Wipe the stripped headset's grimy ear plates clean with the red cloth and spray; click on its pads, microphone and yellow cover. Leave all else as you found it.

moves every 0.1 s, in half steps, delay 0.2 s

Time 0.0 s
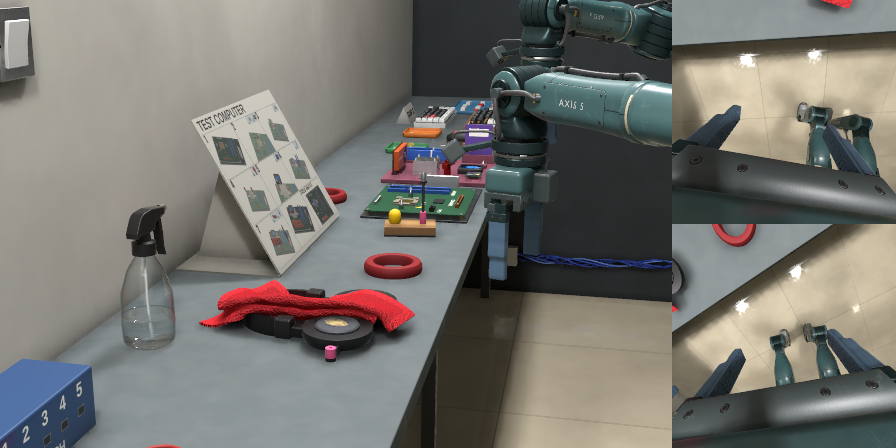C515 R579568635500600500551500586110e638526680 L554589544500600500552500585110e595536481

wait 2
L497502500501498502500
L493504497502496503500
L490506497504494502500e504508495
L488508496505492504500e505508494
L483512497507492507500e505516494
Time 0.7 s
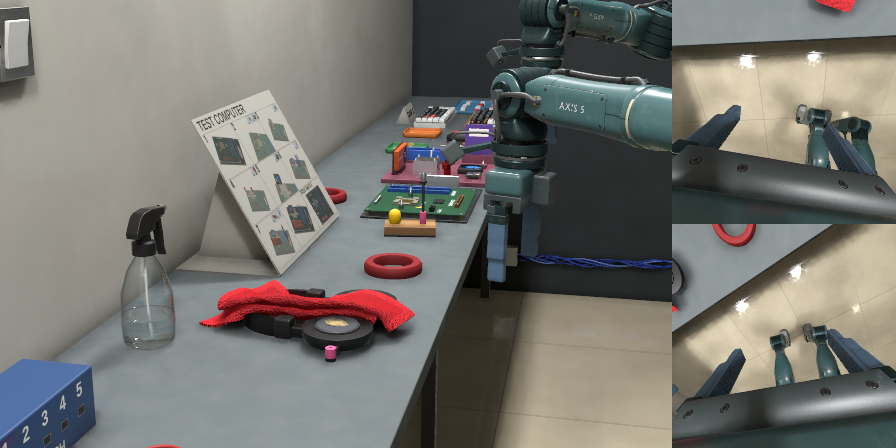C515 R579568635500600500551500586110e638526680 L553590544499600502550499586110e595537481

L479514498509490509500e506524491
L477516499509488509500e504528492
L474520501510488510500e503532493
L471522508513488511500
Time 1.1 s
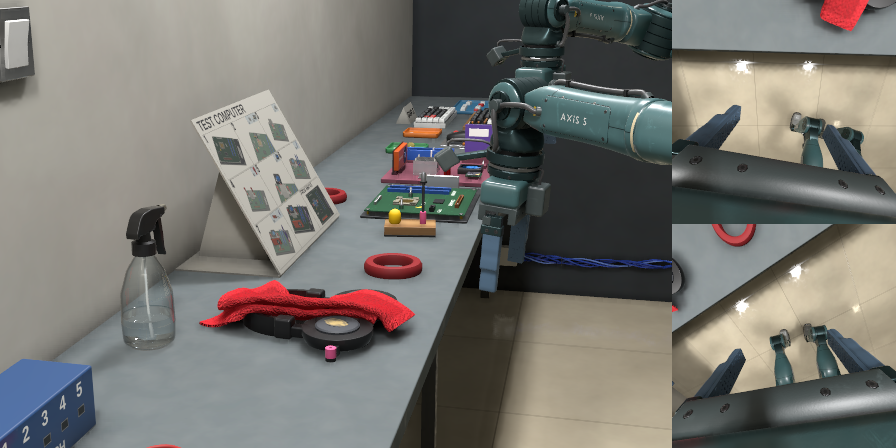C515 R579568635500600500551500586110e638526680 L549592543493600507544497590110e596541479

L470524514514488510500e498542497
L469526522515488511500e493544500
L468524530515490514500e492544503
Re500500500 L467522540515492514500e487544509
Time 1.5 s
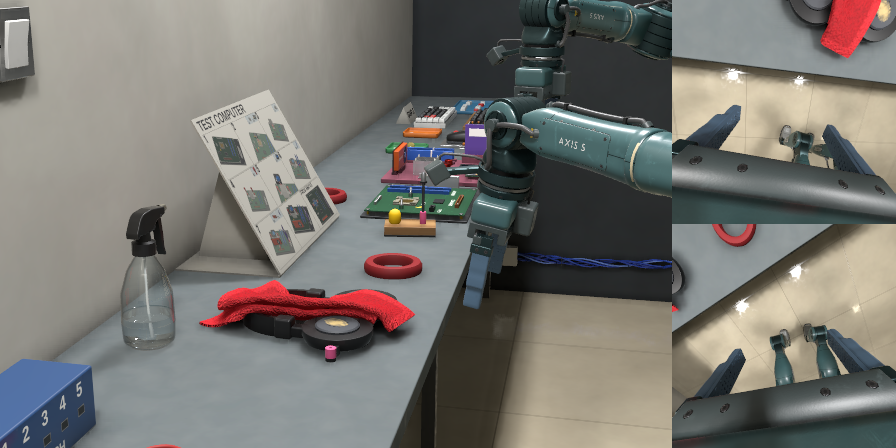C515 R579568635499600500551500586110e638526680 L543597545485598515536491593110e597548478

L467522550516494513500e480544517
L465516561518496514500e475540523
L468514569516500516500e471532528
L471508577514504517500e467528533
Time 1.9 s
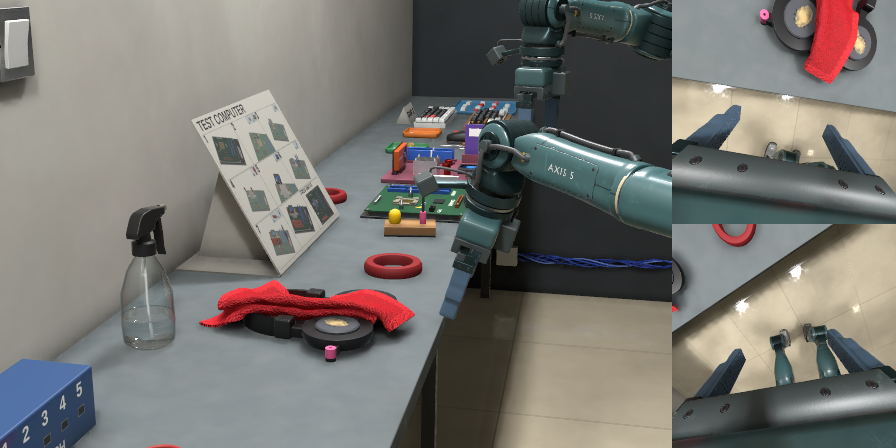C515 R579568635499600500551500586110e638526680 L536602555475593525532483593110e594558480

L479504584513506515500e463522538
L485500586512506514500e463518541
L489496589509508513500e461508542
L495492589508512514500e461500545
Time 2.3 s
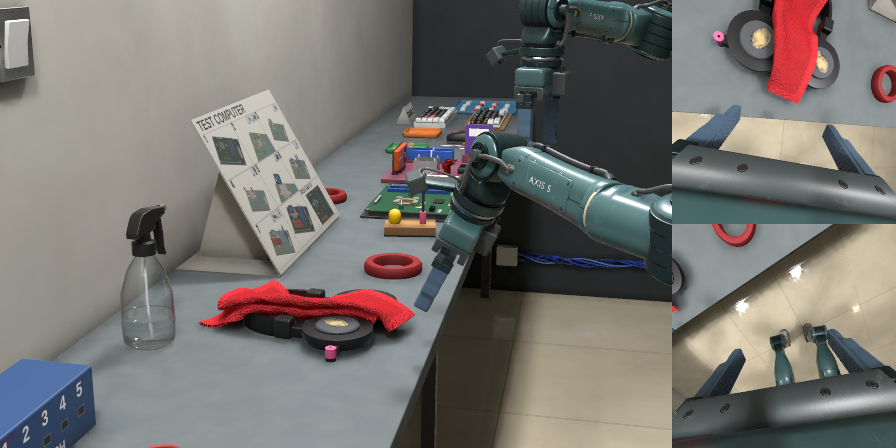C515 R579568635500600500551500586110e638526680 L530604571466587535537478590110e587565486

L497486586506512515500e464496545
L499484582504512517500e465486544
L501482578503514518500e466478546
L500480573501514519500e470474544
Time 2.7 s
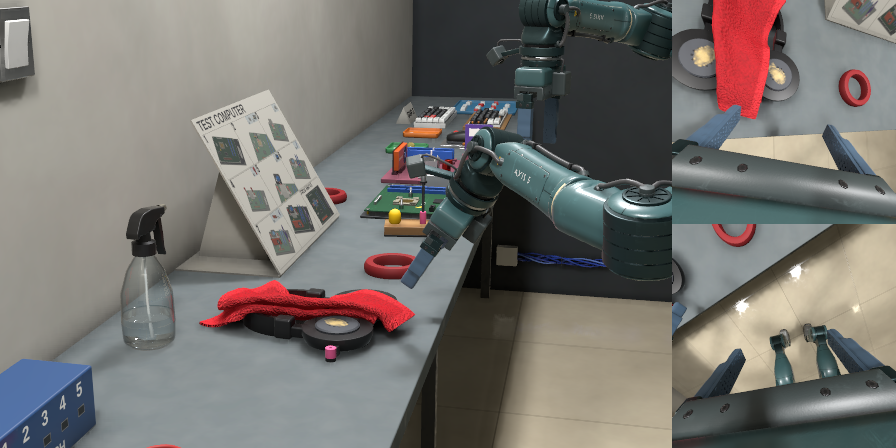C515 R579568635499600500551500586110e638526680 L529602590460581542546478586110e578566496

L501478563500512517500e472470544
L500476556498512518500e478466535
L500476549498510518500e482466533
L501478543497510517500e483464532
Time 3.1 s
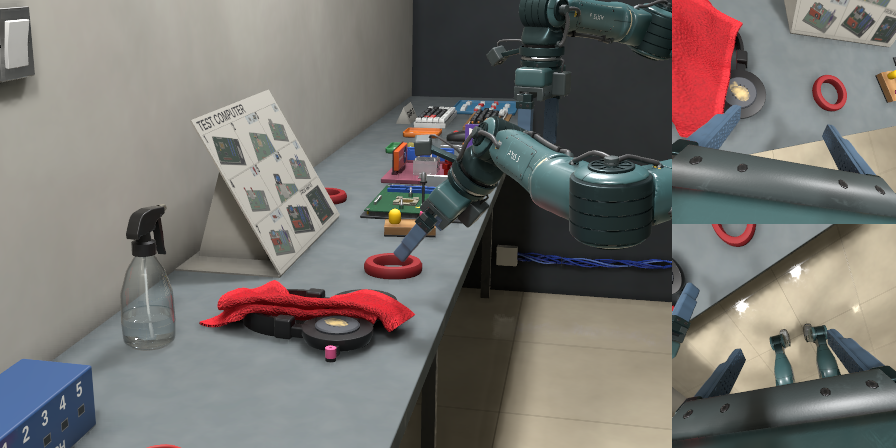C515 R579569635500600500551500586110e638526680 L529597605454575547557485581110e572560506

L501482536498510514500e487470524
Re501494502 L498482528498508514500e491470521
L498484521499506513500e494474519
L500488517497504510500e496476515
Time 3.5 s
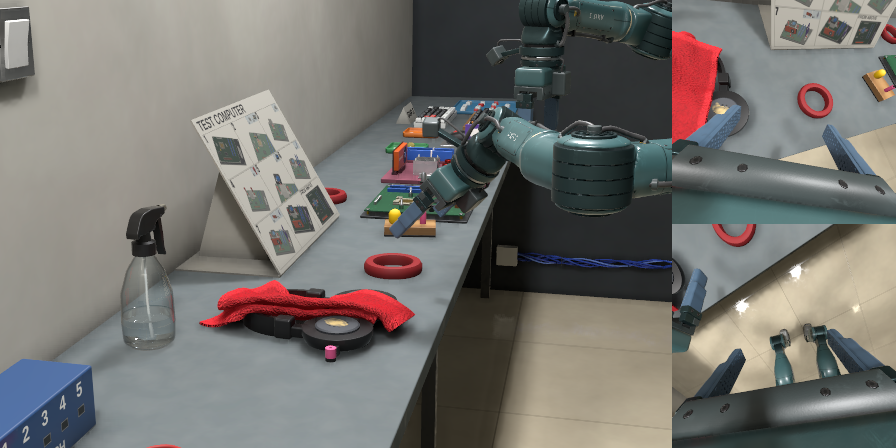C515 R579568635499600500551500586110e638526680 L529593614448570549564493577110e568553513

L499490513497504507500e497484510
L499492508499502506500e499488508
hold
hold
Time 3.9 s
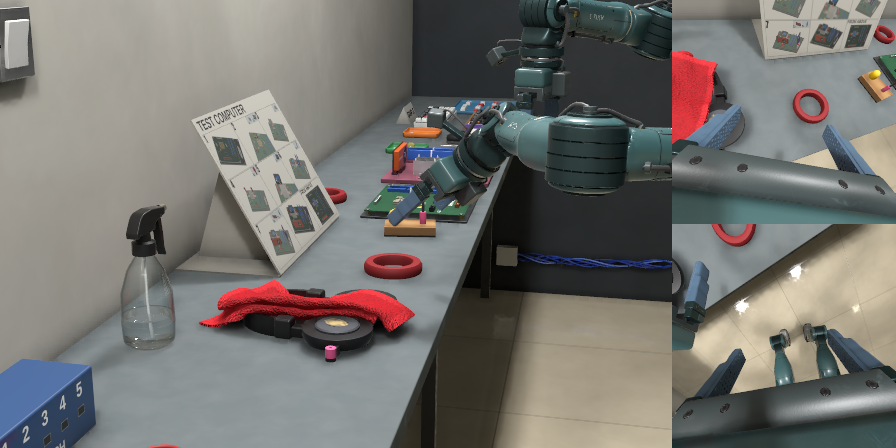C515 R579568635500600500551500586110e638526680 L528590617445567549566499575110e567548516

hold
hold
hold
B502502502
B508506507
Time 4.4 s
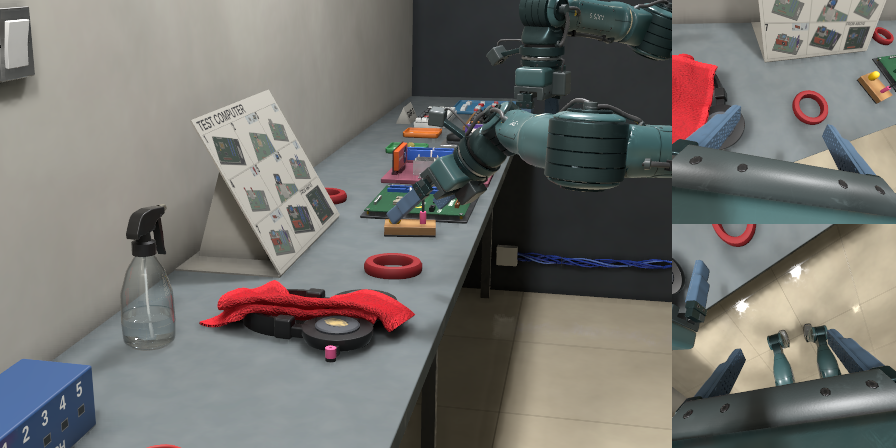C515 R579568635499600500551500586110e638526680 L528590617444567549566500575110e567547516

B515512514
B521518520
B526523526
B531527531
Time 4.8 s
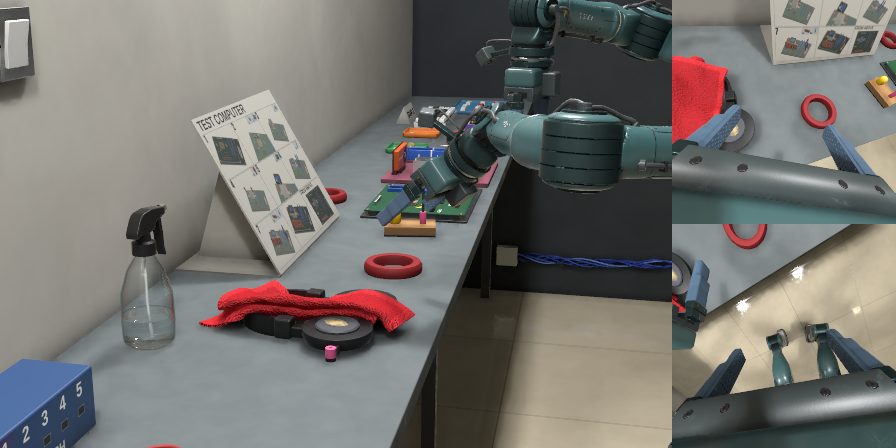C515 R572568632499600500549501587110e632526679 L522590612443567548564500577110e564547514

B536530535
B539533538
B541536541
B542538542
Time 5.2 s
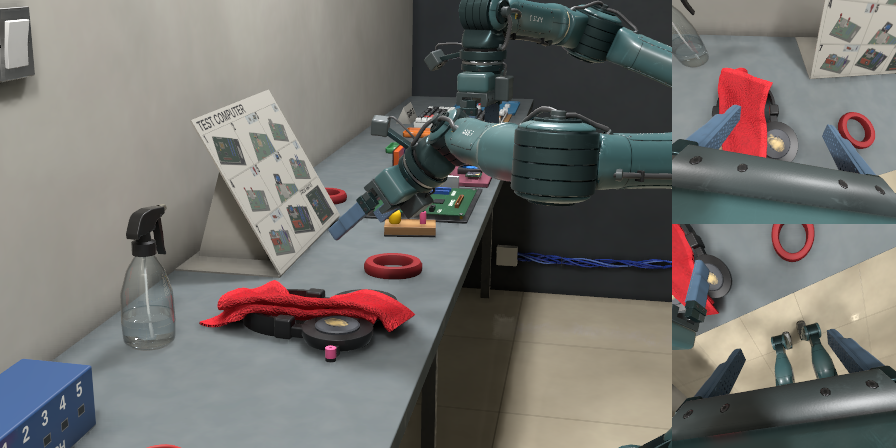C515 R550568617499600500540500592110e607526671 L502590594439567542557500582110e554547500

B543538543
B544538543
B543538542
B541536540
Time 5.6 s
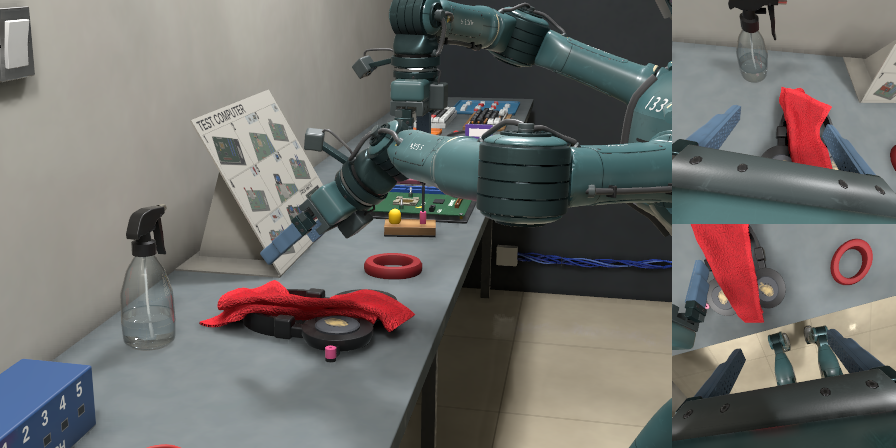C515 R523568595500600500528500596110e573526656 L478590566434567534546500589110e542547480

B538533537
B534529534
B529525529
B524520524
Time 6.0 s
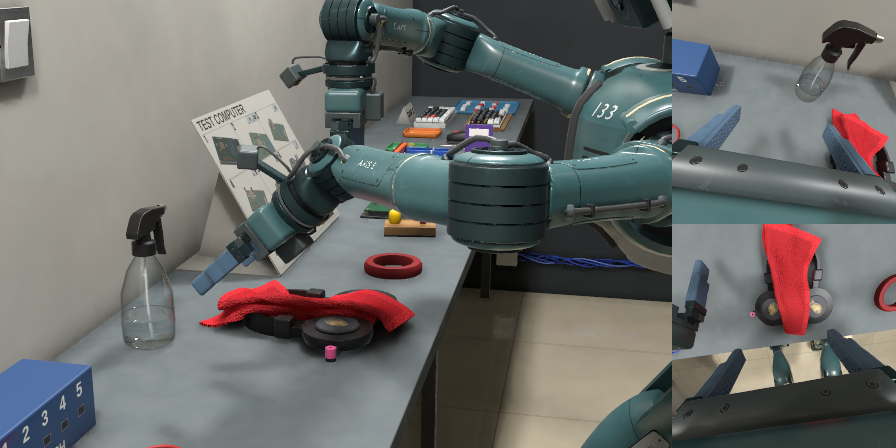C515 R500569572500600500517500599110e542526637 L459590537430567526535500594110e533547459

B518516518
B512510512
B506505506
hold
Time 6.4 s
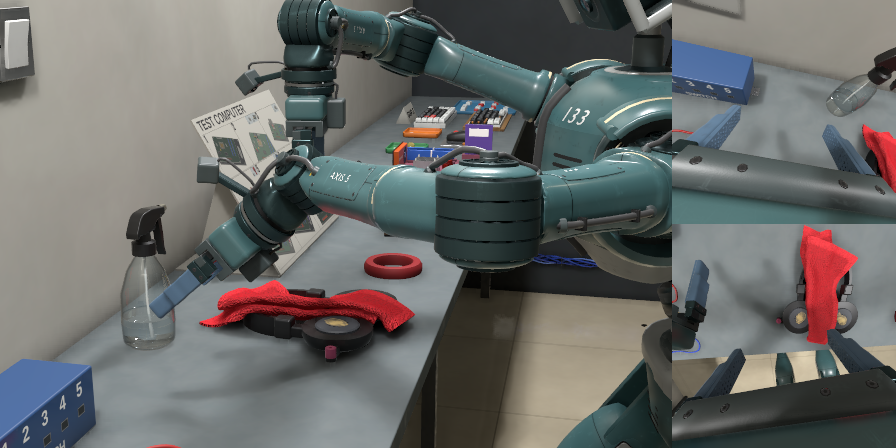C515 R489569558500600500510500599110e524526624 L450590520429567521528500596110e529547446

hold
hold
hold
R499522520500504500460
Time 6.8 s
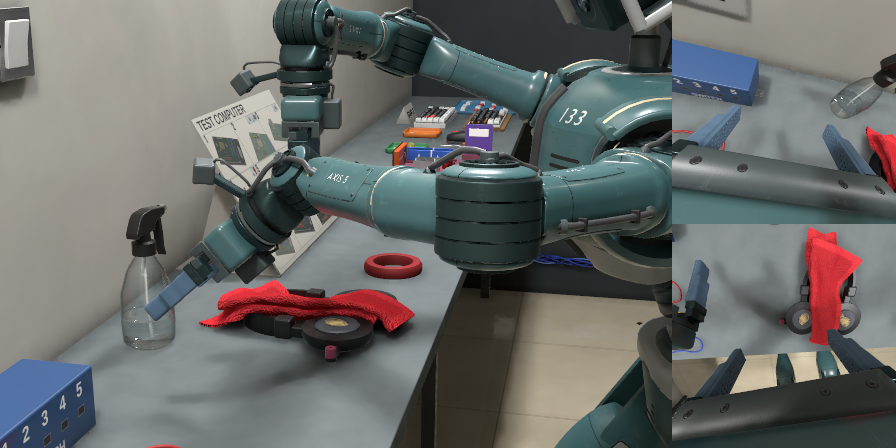C515 R488568557500600500510500600110e522526622 L450590519429567521528500596110e528547444

R497546541500506500460
R496562557500508500460
R497568561500510500467
R498570563500510500500
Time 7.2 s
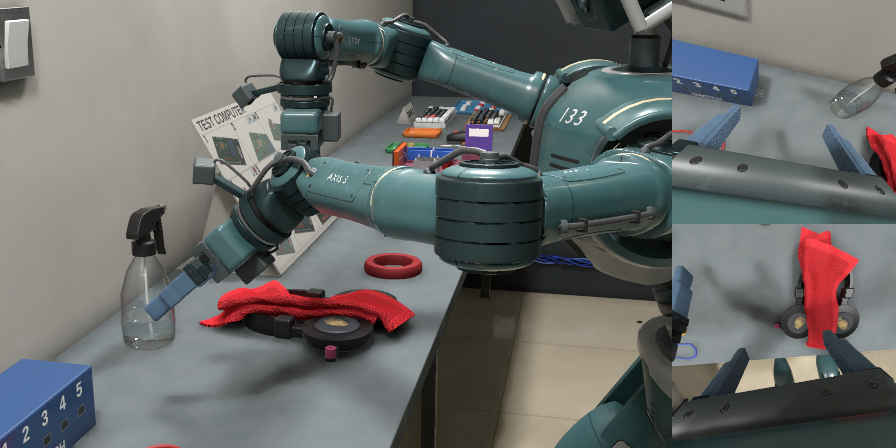C515 R487575562499600500512500599095e522528627 L450590519429567521528500596110e528547444

R499570564502510499500
R499570564502510499500
R498568563500510500500
R498558553500508500500
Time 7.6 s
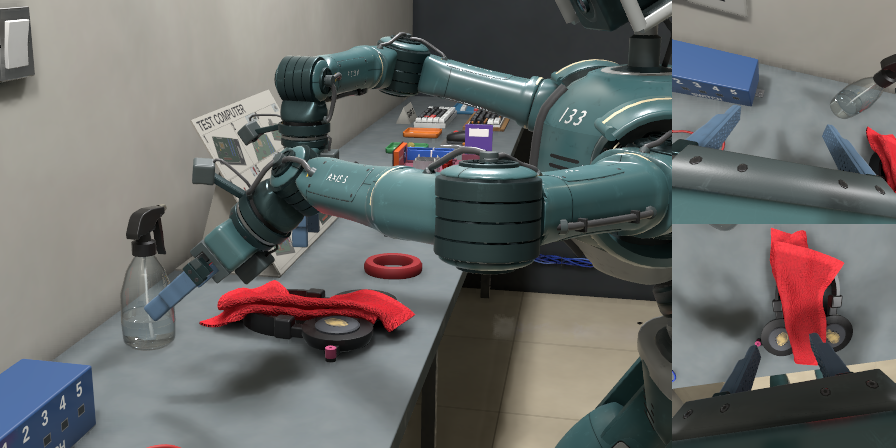C515 R487590576500600500520500598066e524536640 L450590519429567521528500596110e528547444

R499544540500506500500
R498524521
R499506508500502500500
R500500500
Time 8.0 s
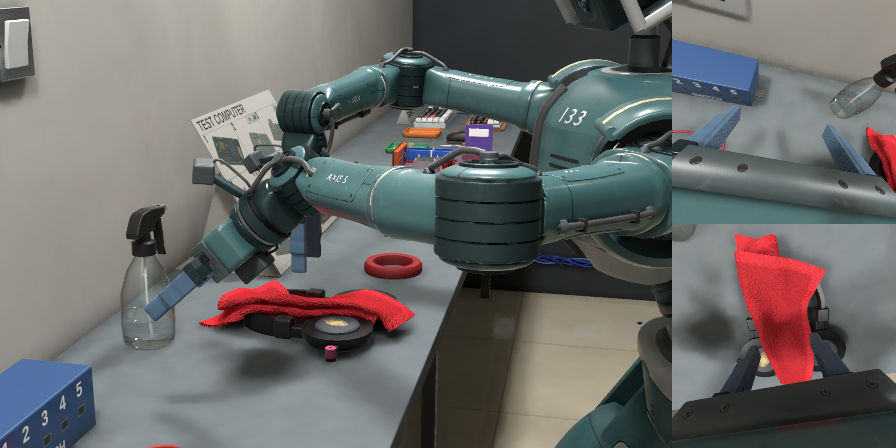C515 R486601586500600500526500597066e526542649 L450590519429567521528500596110e528547444

hold
R500504500500498500500
R500526500500494500500
R501552502500490500500e497518500
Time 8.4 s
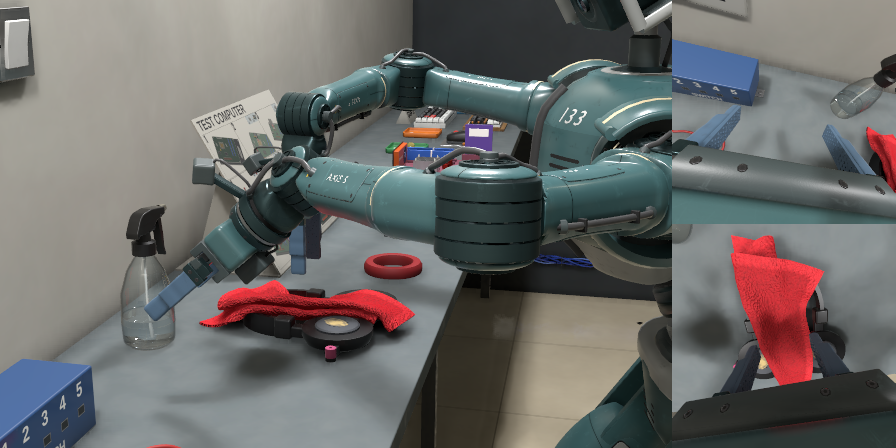C515 R486602586500600500526500597066e527543650 L450590519429567521528500596110e528547444

R501566502500490500500
R500566500500494500500
R502562499
R500552500500498500460
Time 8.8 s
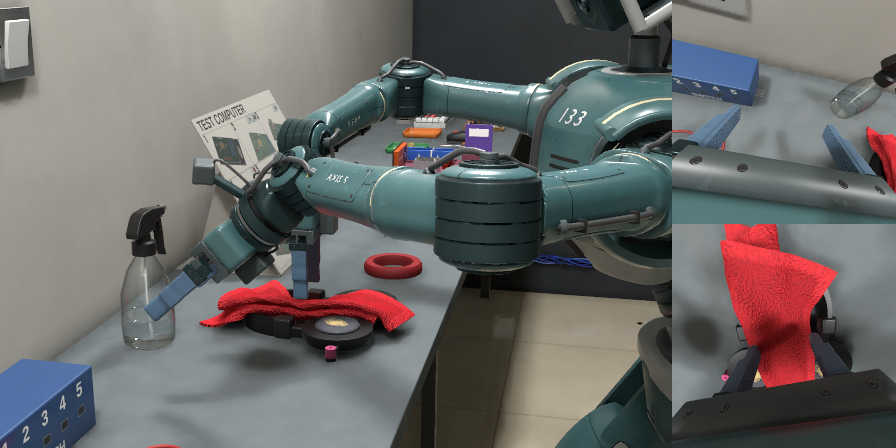C515 R486613587500600500520500598066e526547650 L450590519429567521528500596110e528547444

R500536500500498500460
R500520500500500500460
R502512503502500499490
R502510506502500499490
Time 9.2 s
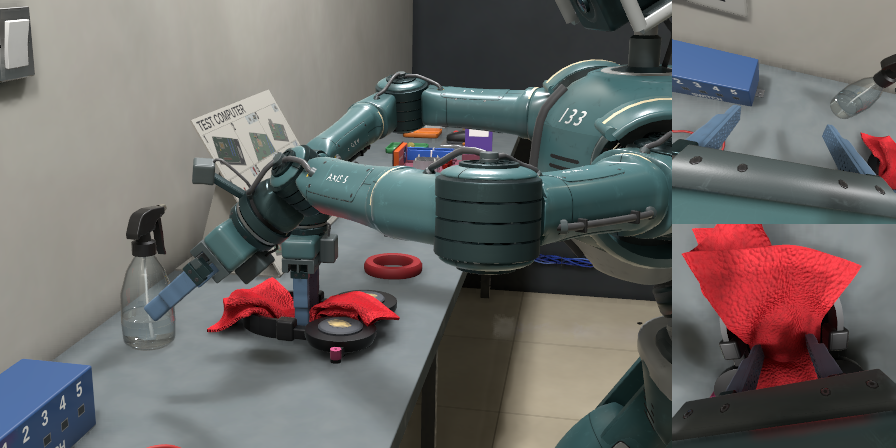C515 R486622586500600499519501598052e525552649 L450590519429567521528500596110e528547444

R501510504502500499490
R501510504503502498490
R502510506503502498490
R503510508503500498490
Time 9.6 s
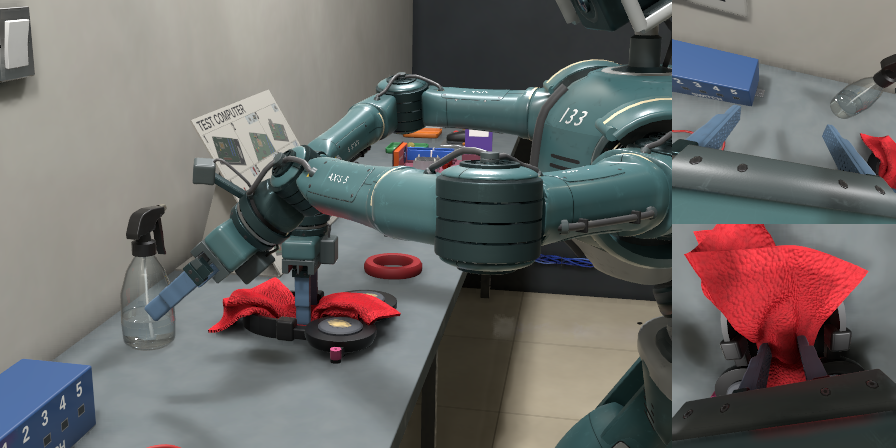C515 R486622586499600499519502598035e526552649 L450590519429567521528500596110e528547444

R503510508503500498490
R503510508503500498490
R502510506504500499491
R502510506503500500491
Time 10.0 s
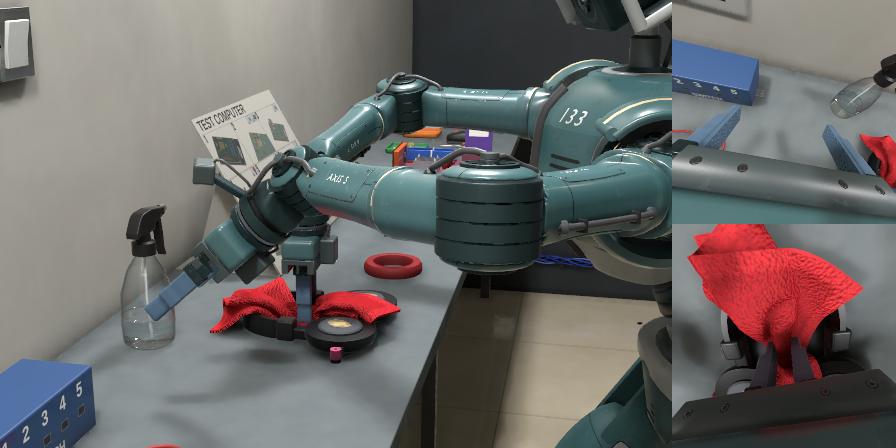C515 R486622586500600499519501598017e525553649 L450590519429567521528500596110e528547444

R503510508502500499493
R503510508503502498494
R502512506503502498494
hold
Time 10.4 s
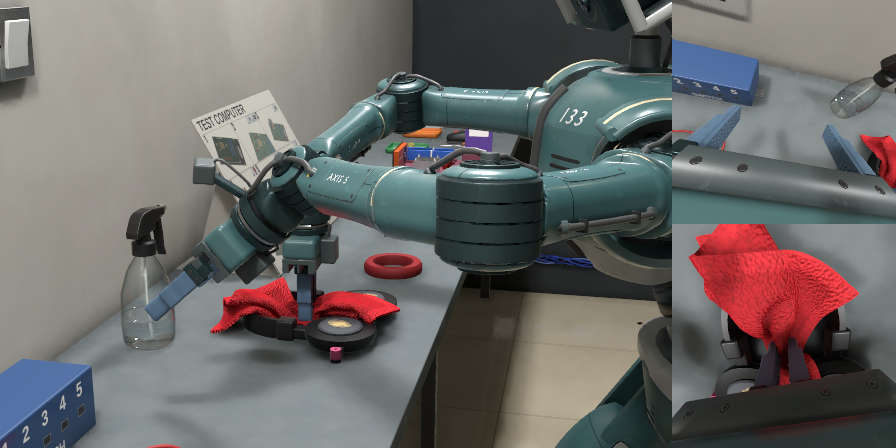C515 R486622586499600499519502598012e526552649 L450590519429567521528500596110e528547444

R502506506 L499500506501500502483
R502482506 L496500532503502508500
R502452506 L492500565505504514500
R500426503 L490498590507504520500
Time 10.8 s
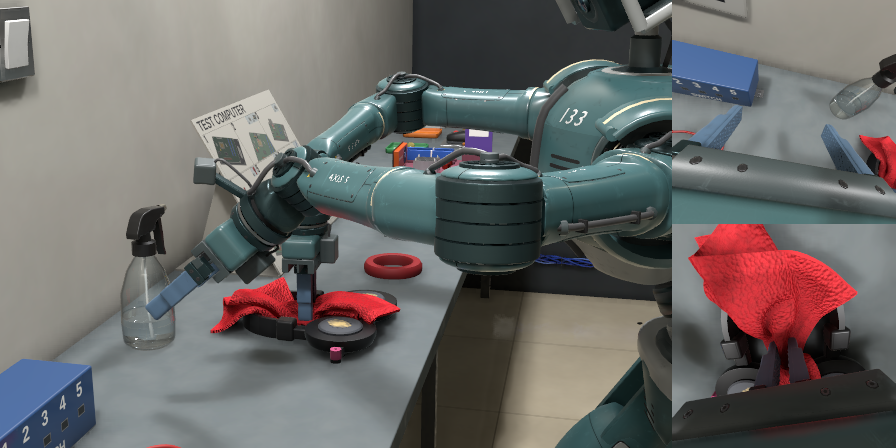C515 R486621586499600499519501598012e526552649 L450590520428566521528499596102e528547444

R498412501 L491498597507504524500e454520557
R496408501 L491498602507506524500e455524564
R490408503 L491498602509506523500e459526566
R473412507500502500500e502458489 L491498602510506525500e461532569
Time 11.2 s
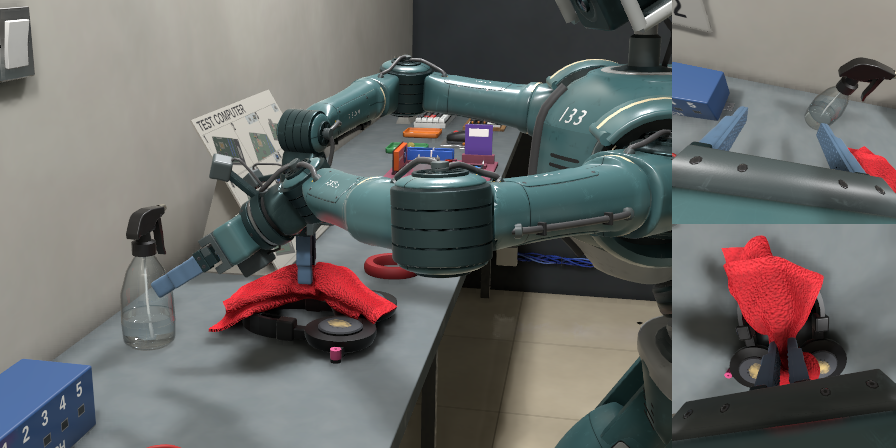C515 R486605587500600500519500598011e526546650 L447590539420553526531500595093e520551454

R458418513500506500500 L492498599509506523500e468532569
R439430518500508500500 L494498585507506520500
R426444523500508500500 L496500564506504515500
R416454523500508500500 L497500534504502509500
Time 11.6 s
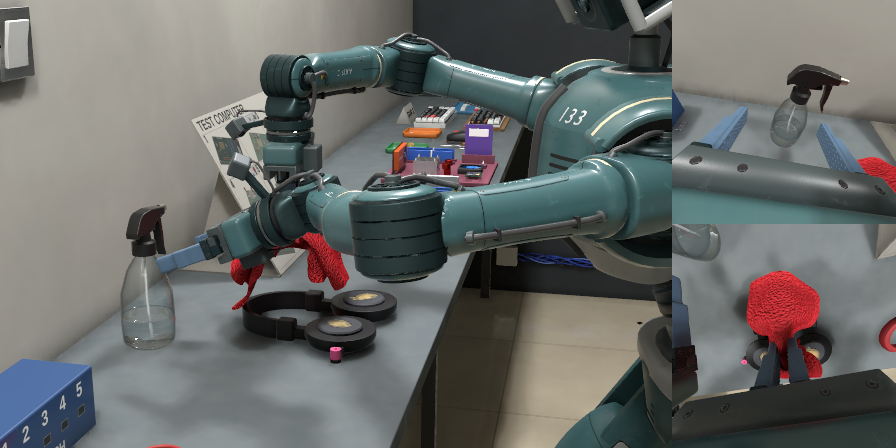C515 R479587589500600500522500598011e527537648 L445589560413537533535500594093e511557469

R416462523501510502500 L499500513
R429470521501510502500
R444476518501508502500
R468488510
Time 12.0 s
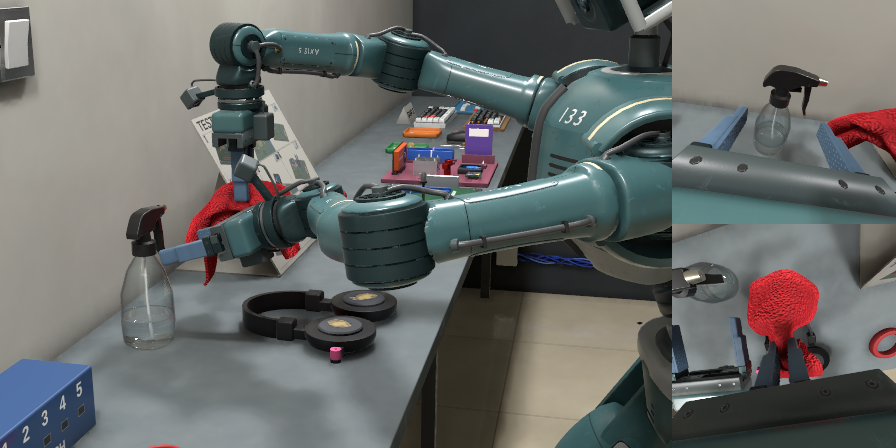C515 R462577594501600499528500596011e523534638 L445589567412532535537500593093e509561476

hold
hold
hold
hold
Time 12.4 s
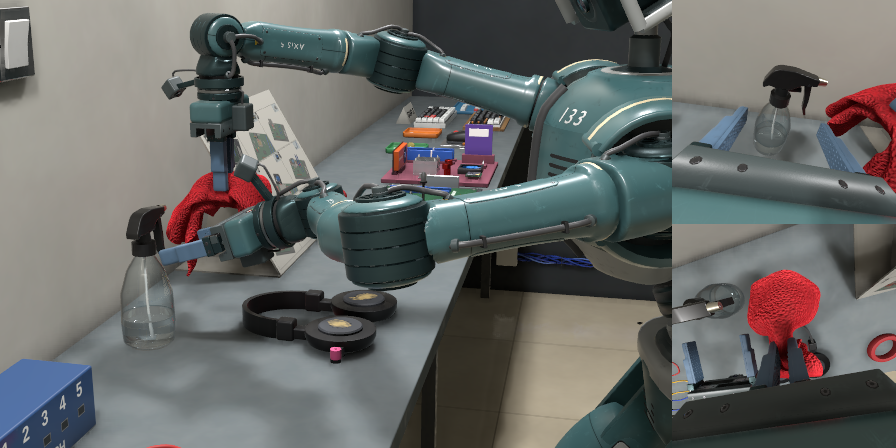C515 R457575595500600500529500596011e521533631 L445589567412532535537500593093e509561476

hold
hold
hold
hold
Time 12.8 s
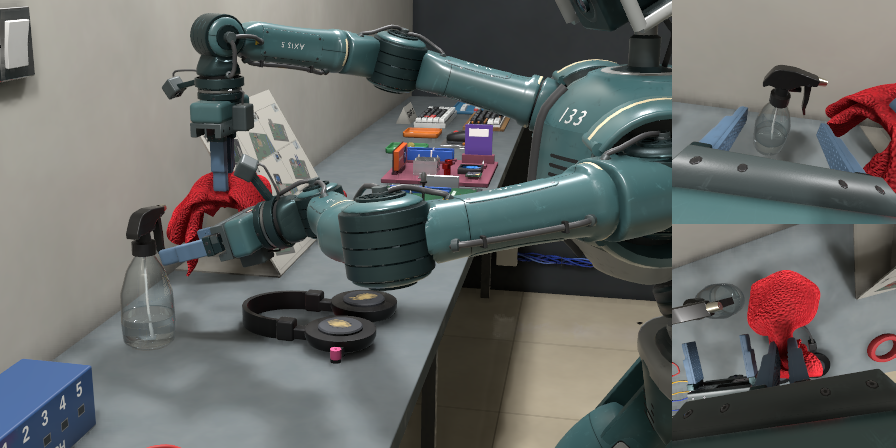C515 R457575595500600500529500596011e521533631 L445589567412532535537500593093e509561476

hold
L475502510500496500500
L452506519500494500500
L443512523500496500500e490504544
